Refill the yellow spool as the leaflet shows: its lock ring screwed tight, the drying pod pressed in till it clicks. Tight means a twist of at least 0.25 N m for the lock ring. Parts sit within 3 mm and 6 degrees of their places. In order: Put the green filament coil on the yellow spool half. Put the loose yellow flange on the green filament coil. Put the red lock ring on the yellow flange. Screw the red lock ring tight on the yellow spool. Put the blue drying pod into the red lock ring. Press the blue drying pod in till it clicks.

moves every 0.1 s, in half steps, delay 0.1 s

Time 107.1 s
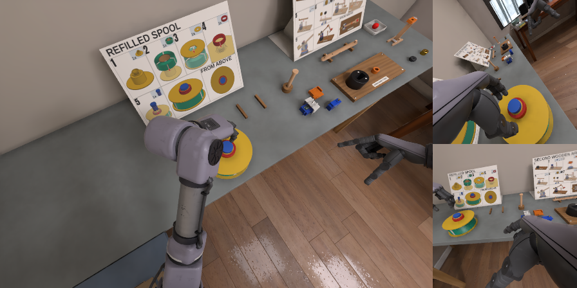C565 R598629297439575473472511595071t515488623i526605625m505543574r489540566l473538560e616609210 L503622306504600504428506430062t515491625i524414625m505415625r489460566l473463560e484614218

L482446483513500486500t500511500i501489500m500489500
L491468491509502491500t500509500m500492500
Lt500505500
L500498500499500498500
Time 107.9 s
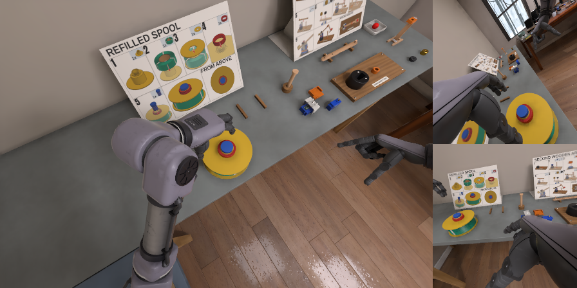C565 R598629297439575473472511595071t515488623i526605625m505543574r489540566l473538560e616609210 L500612303512598512429517432088t515505625i525402625m505402625r489460566l473463560e470612215

hold
hold
hold
hold
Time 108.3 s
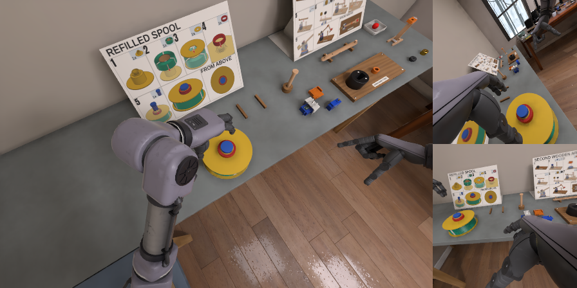C565 R598629297439575473472511595071t515488623i526605625m505543574r489540566l473538560e616609210 L500612303512598512429517432088t515505625i525402625m505402625r489460566l473463560e470612215

hold
hold
hold
hold
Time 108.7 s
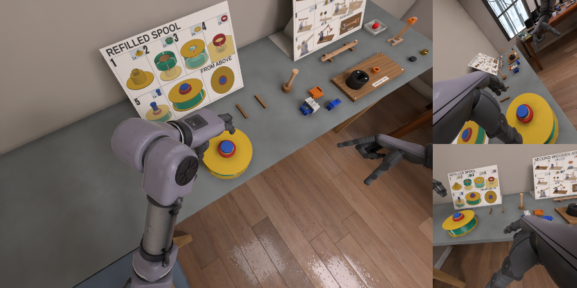C565 R598629297439575473472511595071t515488623i526605625m505543574r489540566l473538560e616609210 L500612303512598512429517432088t515505625i525402625m505402625r489460566l473463560e470612215

done
